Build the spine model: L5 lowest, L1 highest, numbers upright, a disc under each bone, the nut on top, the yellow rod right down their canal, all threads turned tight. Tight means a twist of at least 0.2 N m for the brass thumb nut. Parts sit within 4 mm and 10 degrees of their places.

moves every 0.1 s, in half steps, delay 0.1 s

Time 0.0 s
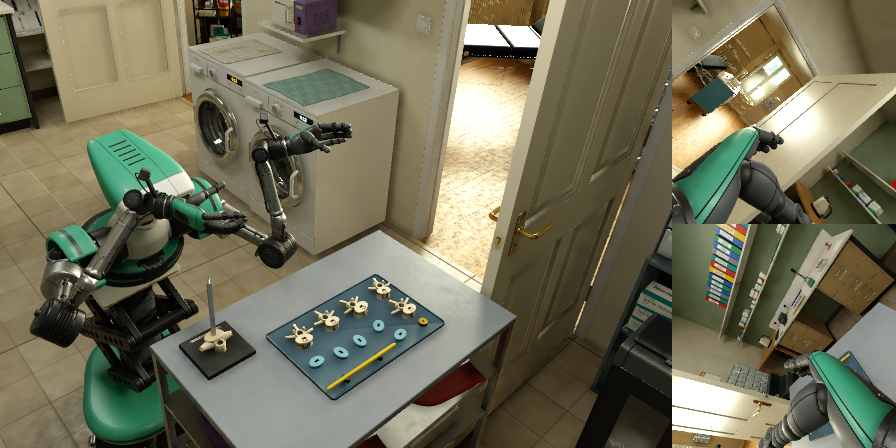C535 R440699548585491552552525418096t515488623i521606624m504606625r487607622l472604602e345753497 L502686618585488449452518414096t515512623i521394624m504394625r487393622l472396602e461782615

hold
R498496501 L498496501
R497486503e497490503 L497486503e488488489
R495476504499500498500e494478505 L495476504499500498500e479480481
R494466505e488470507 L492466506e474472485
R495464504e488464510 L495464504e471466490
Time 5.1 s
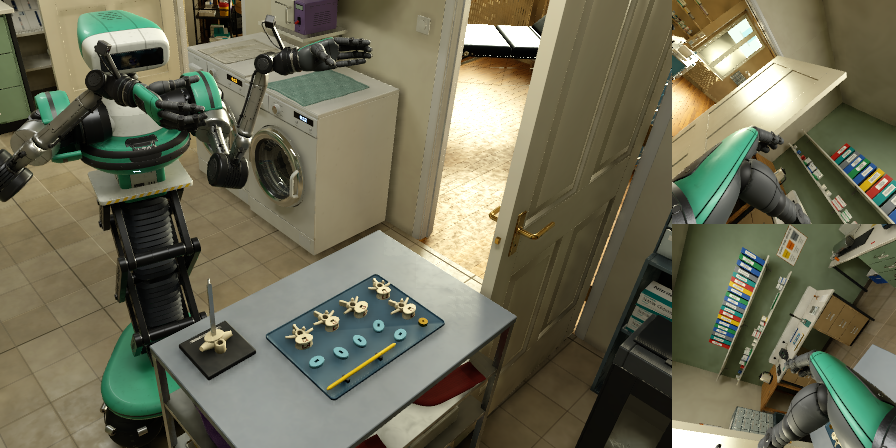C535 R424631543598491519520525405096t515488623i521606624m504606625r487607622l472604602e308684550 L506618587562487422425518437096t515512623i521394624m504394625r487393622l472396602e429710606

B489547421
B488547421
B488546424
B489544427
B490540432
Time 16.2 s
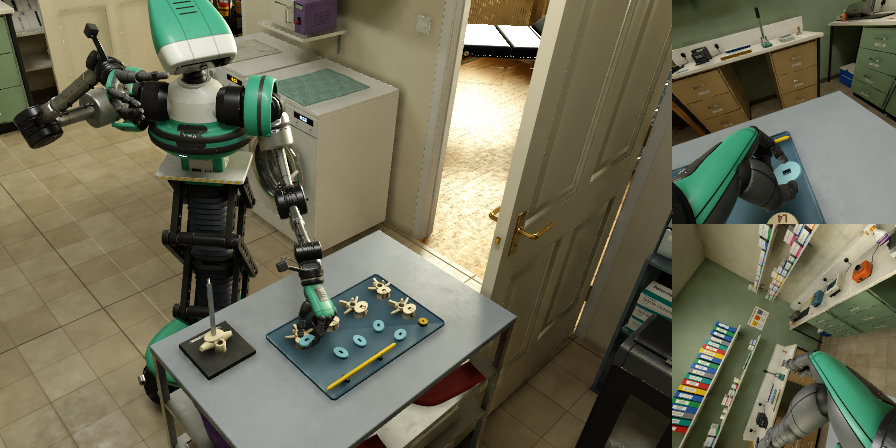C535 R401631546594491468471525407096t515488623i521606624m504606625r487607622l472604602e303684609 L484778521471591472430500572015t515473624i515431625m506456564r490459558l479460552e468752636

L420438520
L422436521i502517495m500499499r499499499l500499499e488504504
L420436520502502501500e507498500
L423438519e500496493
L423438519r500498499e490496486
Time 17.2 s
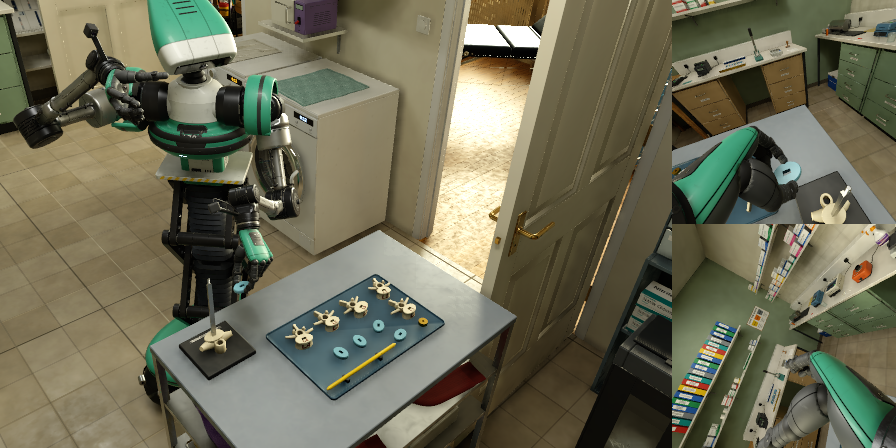C535 R400631546594491468471525407096t515488623i521606624m504606625r487607622l472604602e303683609 L442744532471591472432500573015t515474624i515432625m506455563r490457556l478458551e464750630

L445454515e482484470
L461470510e490486476
L479484505e501490484
L494494501502500501500e503494492
L500498500
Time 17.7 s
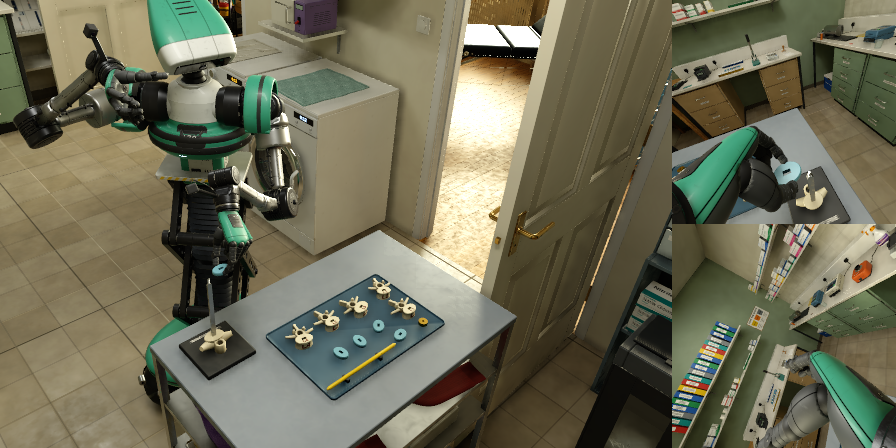C535 R400631546594491468471525407096t515488623i521606624m504606625r487607622l472604602e303684609 L433737535470592473432500573015t515474624i515432625m506455563r490457556l478458551e462747624

hold
hold
L494500498500502500500t500484496
L489500495
L479500488498502499500
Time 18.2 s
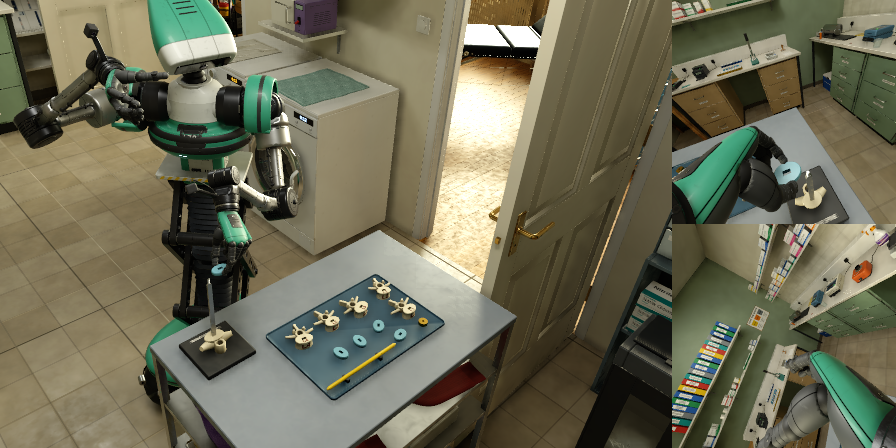C535 R401631546594491468471525407096t515488623i521606624m504606625r487607622l472604602e303684609 L432737534470592473433499574015t515474624i515432625m506455563r490457556l478458551e462747624

L469500481497504498500e493490485
L469504481e499490487
L480510486498502499500
L490520493
L497526500
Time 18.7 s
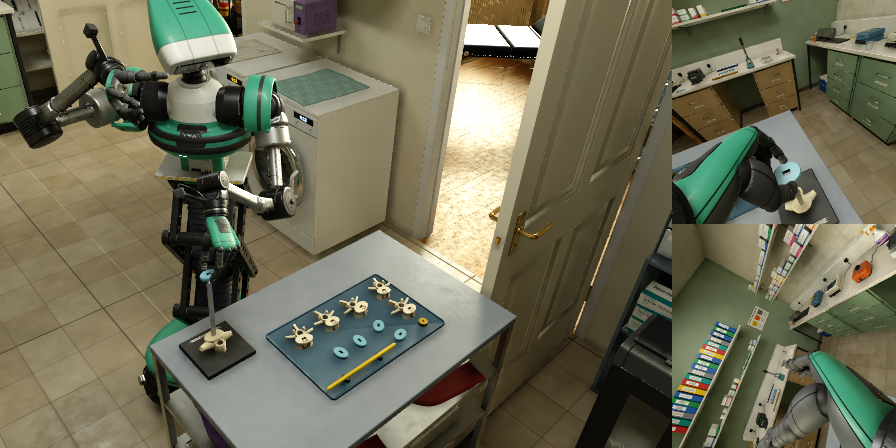C535 R400631546594491468471525407096t515488623i521606624m504606625r487607622l472604602e303683609 L426739530471592473434502575015t514474624i515432625m506455563r490457556l478458551e461745622

L499530502
L502536501
L500550500
L499562502
L500570503
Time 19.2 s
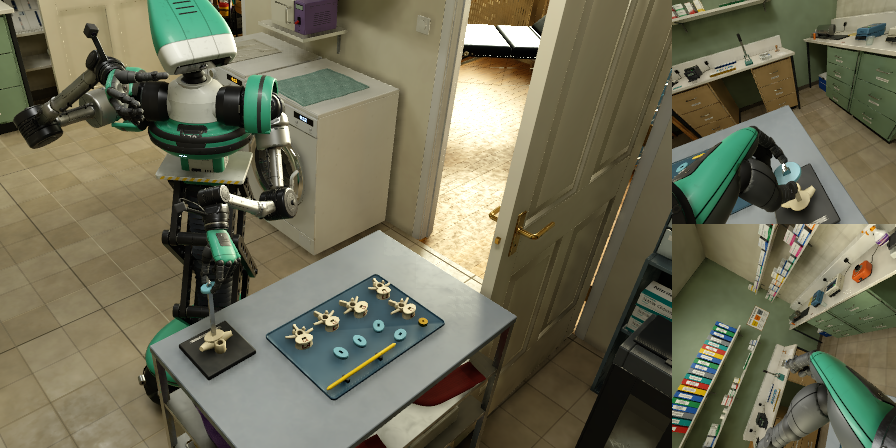C535 R400631546594491468471525407096t515488623i521606624m504606625r487607622l472604602e303683609 L426751530471592473434502576015t514474624i515432625m506455563r490457556l478458551e461749628

L500574503
L499576502e511514530
L500576503e510512527
L500576503e504512525
L500578503e501512523
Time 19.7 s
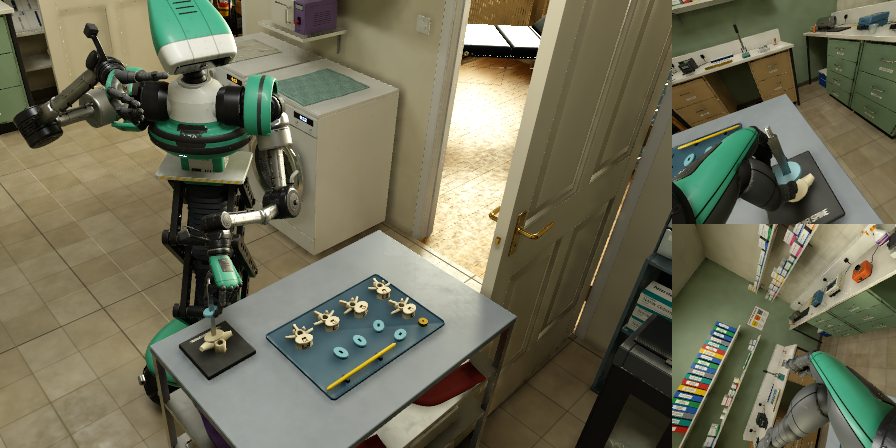C535 R401631546594491468471525407096t515488623i521606624m504606625r487607622l472604602e303683609 L426772530471592473435502576015t515474624i515432625m506455563r490457556l478458551e463753635

L500572503e501510520
L500564503e500508514
L500546503
L500528503
L500512503
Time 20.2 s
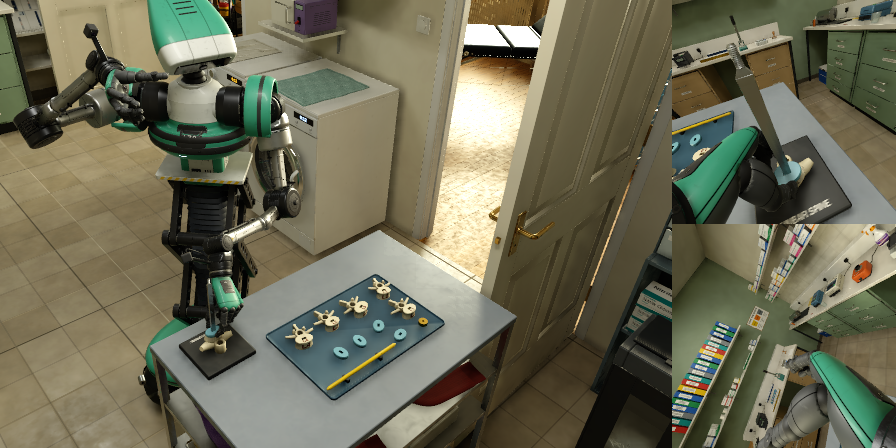C535 R400631546594491468471525407096t515488623i521606624m504606625r487607622l472604602e303684609 L426787530470591472435502576015t515474624i515432625m506455563r490457556l478458551e463755638

hold
hold
Lt500489497i502511497
L500496503t500498500i500503500
L500494503t500501500i500499500
L502490501t500502500i500499500
